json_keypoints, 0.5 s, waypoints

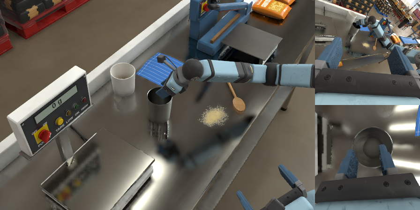R 618 -573 1071, 52 -31 -79, -52 -86 0, 45. L 522 47 1375, 21 -97 -13, -89 -24 39, 94. Camera 818 390 2040, -12 -67 -73, -99 16 2
{"right": {"points": [555.5, -535.7, 1165.9, 634.6, -545.5, 1070.5, 601.1, -601.2, 1070.6]}, "left": {"points": [496.8, 163.6, 1390.6, 470.9, 33.4, 1396.8, 572.2, 61.0, 1352.4]}}

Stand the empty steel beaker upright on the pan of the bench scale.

{"right": {"points": [588.5, -521.2, 1153.1, 668.7, -525.9, 1058.2, 638.5, -583.4, 1057.8]}, "left": {"points": [496.9, 163.7, 1389.8, 471.0, 33.5, 1396.0, 572.2, 61.1, 1351.5]}}
